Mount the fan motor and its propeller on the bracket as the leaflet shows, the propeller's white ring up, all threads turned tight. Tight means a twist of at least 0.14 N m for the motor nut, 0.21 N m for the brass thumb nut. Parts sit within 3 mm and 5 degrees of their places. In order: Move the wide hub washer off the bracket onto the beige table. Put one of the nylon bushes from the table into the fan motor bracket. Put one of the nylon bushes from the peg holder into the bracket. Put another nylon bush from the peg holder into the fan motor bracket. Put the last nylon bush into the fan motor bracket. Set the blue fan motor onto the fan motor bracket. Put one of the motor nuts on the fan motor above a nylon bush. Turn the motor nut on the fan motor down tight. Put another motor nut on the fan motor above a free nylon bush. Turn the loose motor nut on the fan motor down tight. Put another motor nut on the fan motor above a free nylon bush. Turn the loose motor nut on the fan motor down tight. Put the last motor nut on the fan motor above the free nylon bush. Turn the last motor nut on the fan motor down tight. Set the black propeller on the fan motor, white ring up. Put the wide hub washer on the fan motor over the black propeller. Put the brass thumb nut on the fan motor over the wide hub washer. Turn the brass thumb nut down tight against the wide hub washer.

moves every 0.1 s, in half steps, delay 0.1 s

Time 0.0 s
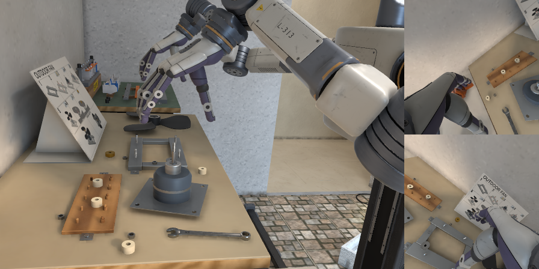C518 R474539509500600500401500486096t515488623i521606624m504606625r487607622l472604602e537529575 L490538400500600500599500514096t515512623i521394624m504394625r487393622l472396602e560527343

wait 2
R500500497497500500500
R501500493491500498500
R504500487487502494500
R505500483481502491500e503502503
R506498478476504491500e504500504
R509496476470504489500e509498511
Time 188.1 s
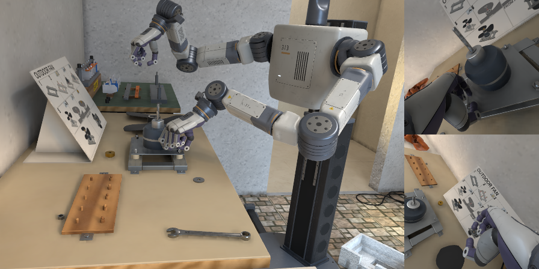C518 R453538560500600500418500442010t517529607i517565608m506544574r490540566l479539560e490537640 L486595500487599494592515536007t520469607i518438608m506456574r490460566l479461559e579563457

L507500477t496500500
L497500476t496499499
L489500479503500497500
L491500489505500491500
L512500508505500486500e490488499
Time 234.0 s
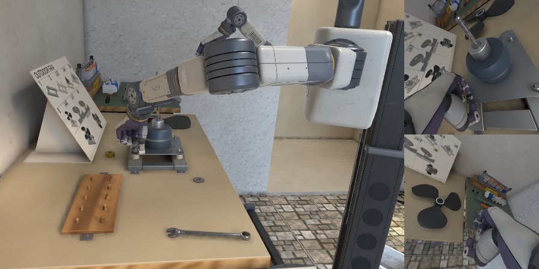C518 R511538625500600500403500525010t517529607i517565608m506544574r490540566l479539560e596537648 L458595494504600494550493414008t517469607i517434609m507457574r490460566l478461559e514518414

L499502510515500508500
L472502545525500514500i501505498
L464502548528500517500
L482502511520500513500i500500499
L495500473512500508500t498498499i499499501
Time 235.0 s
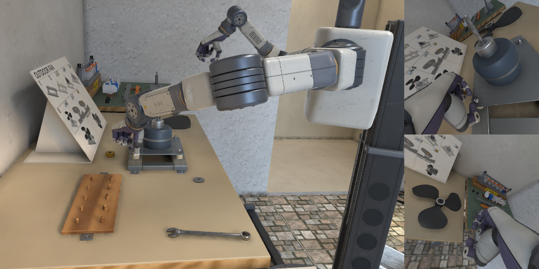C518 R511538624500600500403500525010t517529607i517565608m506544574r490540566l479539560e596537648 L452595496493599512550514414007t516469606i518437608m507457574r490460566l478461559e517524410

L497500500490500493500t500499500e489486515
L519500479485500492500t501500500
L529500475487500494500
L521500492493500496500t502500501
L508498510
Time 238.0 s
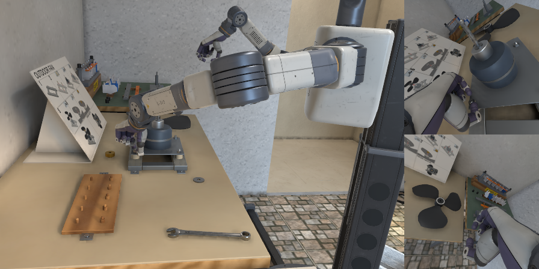C518 R511538624500600500403500525010t517529607i517565608m506544574r490540566l479539560e596537648 L454595496492599513549515414008t519470606i518437608m506457574r490460566l478461559e517523410

L480502507497500497500
L490502505491500495500
L516500474481500488500
L536500443471500484500
L528500463475500486500t502500500
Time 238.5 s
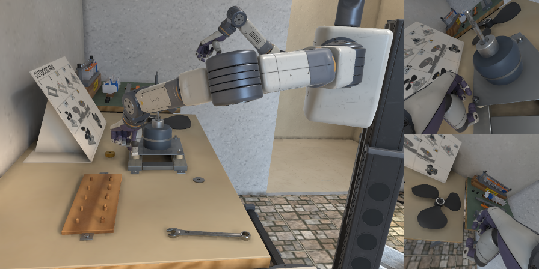C518 R511539625500600500403500525010t517529607i517565608m506544574r490540566l479539560e596537648 L454595491499600502550502413007t515469606i518436608m506457574r490460566l478461559e517521411

L509500511484500491500
L503500532491500495500t502500500
L511500529i500501500
L522500517
L524502506
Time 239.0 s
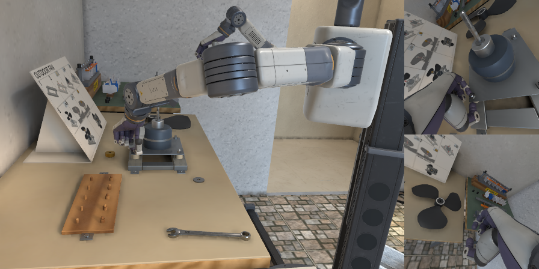C518 R511539625500600500403500525010t517529607i517565608m506544574r490540566l479539560e596537648 L456595494504600494550493414008t517469606i517435608m506457574r490460566l478461559e514519414

L521502495504502501500
L511502497509500505500
L484502526519500512500i500504498
L464502554528500517500e488522519
L472500534526500516500i500502499e497522506
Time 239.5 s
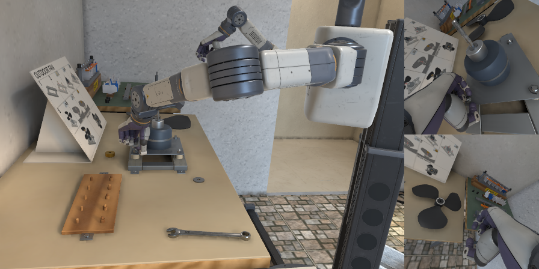C518 R511538624500600500403500525010t517529607i517565608m506544574r490540566l479539560e596537648 L456595499497600505550506413008t518470606i518438607m506457574r490460566l478461559e515522413

L491500489517500511500i500499500e519514476
L494502468509500505500e520508472
L487502472t496500500
L478500485
L474502496t495499500
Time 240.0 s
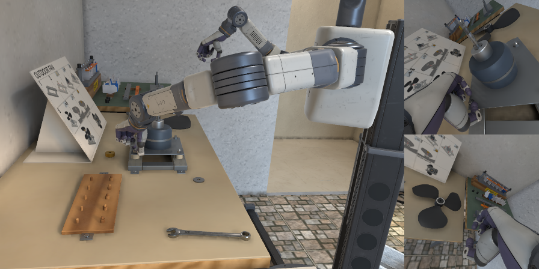C518 R512538624500600500403500525010t517529607i517565608m506544574r490540566l479539560e596537648 L454595497492599513549515414008t520470606i518437607m506457574r490460566l478461559e517523410

L479502505497500497500t495499500
L488502508491500495500
L507502493488500492500t498499500
L524502476485500492500t500499500
L526500483490500493500t501500500
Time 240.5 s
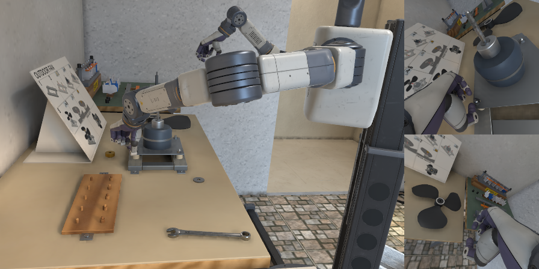C518 R511538625500600500403500525010t517529607i517565608m506544574r490540566l479539560e596537648 L452595496496600507550508414007t514469606i518437607m506457574r490460566l478461559e515523412

L514498502t502500500
L505500513t503501500
hold
hold
hold
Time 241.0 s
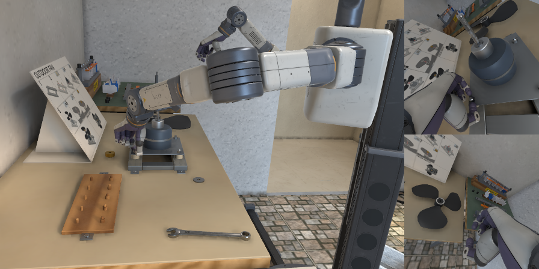C518 R511538625500600500403500525010t517529607i517565608m506544574r490540566l479539560e596537648 L455595495498600504550504413007t518469606i518437607m506457574r490460566l478461559e516521412

hold
hold
L488500492
L482500484497500500500
L496502472493500496500
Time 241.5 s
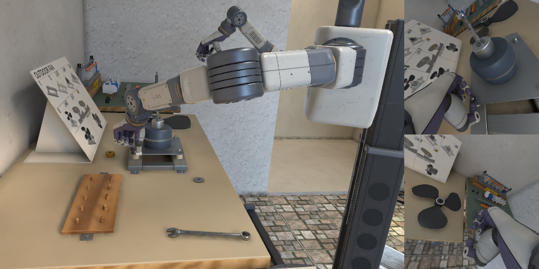C518 R511538625500600500403500525010t517529607i517565608m506544574r490540566l479539560e596537648 L454595494498600504550504413007t518469606i518437607m506457574r490460566l478461559e516522412

L516502471487500494500
L515500489485500492500
L506498517487500494500
L505500527i500502500
L514500523
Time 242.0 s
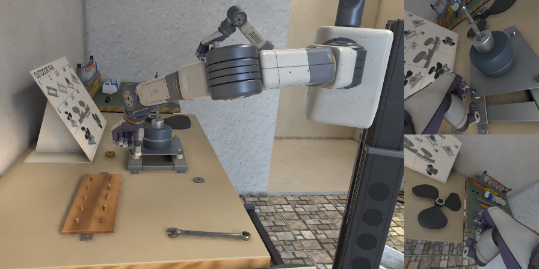C518 R511538624500600500403500525010t517529607i517565608m506544574r490540566l479539560e596537648 L455595491503600494550494414008t518469606i518436608m506457574r490460566l478461559e515520413

L522502512e499492501
L524502503
L521502495504500501500i501503499
L513504495509500505500i501505498
L487504523519500509500i501506498
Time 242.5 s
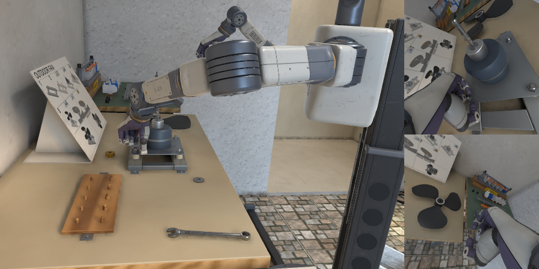C518 R511539625500600500403500525010t517529607i517565608m506544574r490540566l479539560e597536648 L459595494502600496550495413009t518470606i517433609m506457574r490460566l478461559e515518413

L464502551526500516500i501506498
L470502535525500514500i500502499
L491502492517500511500t499499500i499499500
L496502469509500505500i499498501
L487502472t496499500
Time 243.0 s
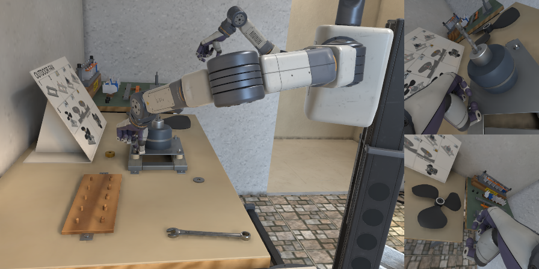C518 R511538625500600500403500525010t517529607i517565608m506544574r490540566l479539560e597536648 L455595499493599512549514414006t521468606i518438607m506457574r490460566l478461559e516523412

L479502484t494500500
L473502489t492501500
L470502494496500499500t490502500
L473504491491500498500
L495506463481500491500t488498499e497476500
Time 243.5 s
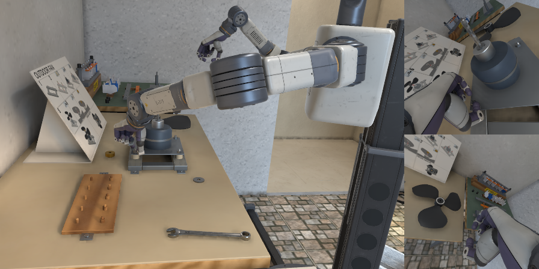C518 R512538625500600500403500525010t517529607i517565608m506544574r490540566l479539560e597536648 L454595497494599511549512414010t525472608i518437608m506457574r490460566l478461559e517524411

L519506441474500484500t487496498
L521504468475500483500t495498499
L510498509483500489500t503499500
L506500529t505500500
L513502528497502497500
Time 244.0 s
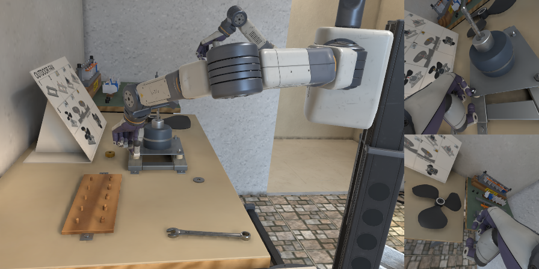C518 R511538624500600500403500525010t517529607i517565608m506544574r490540566l479539560e596537648 L455595491503600494550494414007t514469606i518437608m506457574r490460566l478461559e515519412

L522502520t502500500
L527502509
L524502495503500503500
L514504494509500505500
L486506525519500512500i501505498
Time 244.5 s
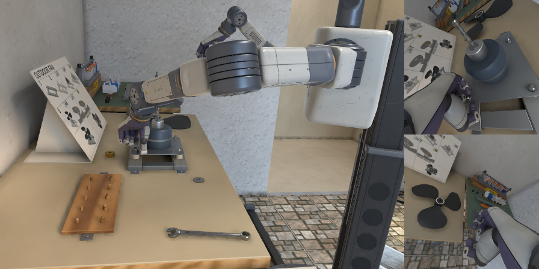C518 R511538625500600500403500525010t517529607i517565608m506544574r490540566l479539560e596537648 L459595494503600495550495413009t517469606i517433609m506457574r490460566l478461559e515519413

L463504553526500516500i501506498
L472500534525500514500i501504498
L492500490517500511500i500501500
L494502468i500499501
L487504472t496500500
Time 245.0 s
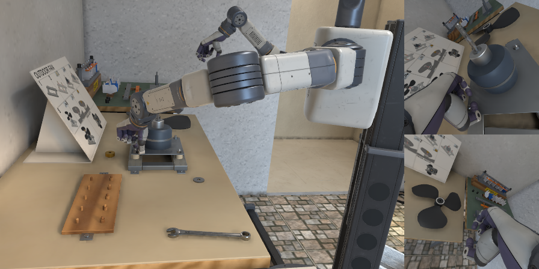C518 R511538625500600500403500525010t517529607i517565608m506544574r490540566l479539560e596537648 L455595498493599512549514414005t522468606i518438608m506457574r490460566l478461559e517524410

L479502484
L474502490t492501501
L470504497497500500500t491500500e489496515
L472506501493500496500t490498499
L493506493487500494500t490496498
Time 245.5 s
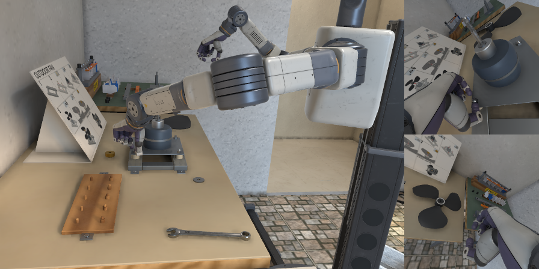C518 R512538624500600500403500525010t517529607i517565608m506544574r490540566l479539560e596536648 L452595496494599511550512414008t517471607i518437608m506457574r490460566l478461559e516523412

L520506481484500491500t497498499
L528500485t501500500
L520498502t503501501
L513502509t503501501i501506497
Lt502500500i501507496
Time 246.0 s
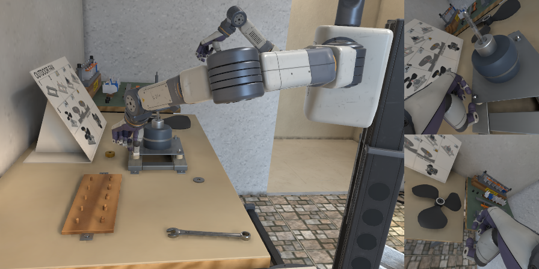C518 R511538624500600500403500525010t517529607i517565608m506544574r490540566l479539560e596537648 L453595494497600504551505414009t516469606i517432610m506457574r490460566l478461559e516521412

Lt502500500i502508496
Li502508496
Li502509495
L519494509498496496500t500502500i502507495
L526482513497482494500
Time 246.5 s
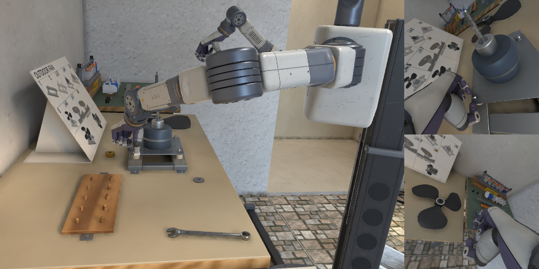C518 R511538624501600500403500525010t517529607i517565608m506544574r490540566l479539560e597537648 L453595494498600503552504415009t518469606i517433610m506457574r490460566l478461559e516521412

L529478516496466496500i502508494
Re500498500 L529480516497450497500e504498496
L509490502497438500500i499498501e508530491
L499502499500430500500i499496503e506552497
L494502497500414500500i499496503e496558513
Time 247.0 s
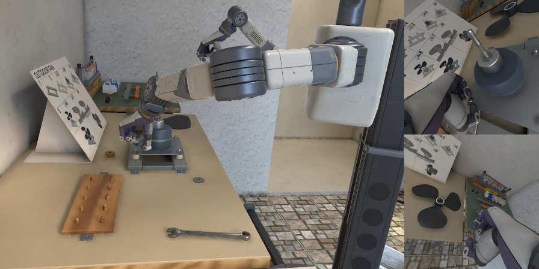C518 R511538625500600500403500525010t517529607i517565608m506544574r490540566l479539560e597536648 L458592496500600500583500445009t517471606i518437606m506457574r490460566l478461559e516523411

L500500500499398501500
L503496503497388503500
L503496503499396504500
L500500500499434501500
hold
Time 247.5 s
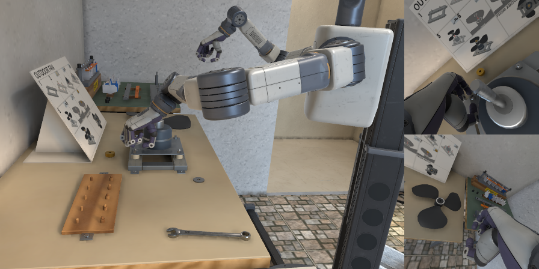C518 R511538625500600500403500525010t517529607i517565608m506544574r490540566l479539560e597536648 L458592496498600500598502518010t517471606i518435607m506457574r490460566l478461559e512531420

L499502499499494499500
L501500501
L501500501500500500500
hold
L494502497
